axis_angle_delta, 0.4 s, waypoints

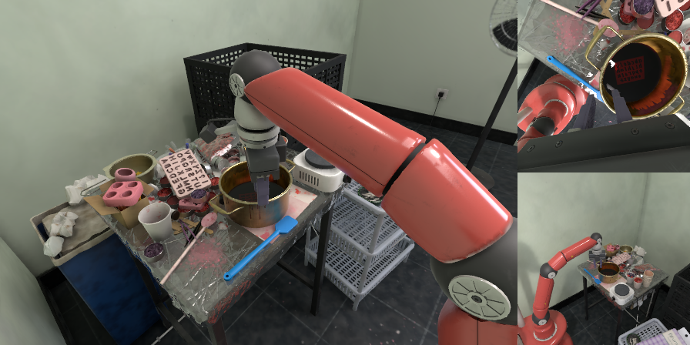R 508 -52 107, 5 -4 -100, 79 -61 6, 30. Camera 218 248 445, 57 -59 -57, -74 -67 -5

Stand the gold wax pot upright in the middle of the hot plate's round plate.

position: 0.1 -0.1 -2.3
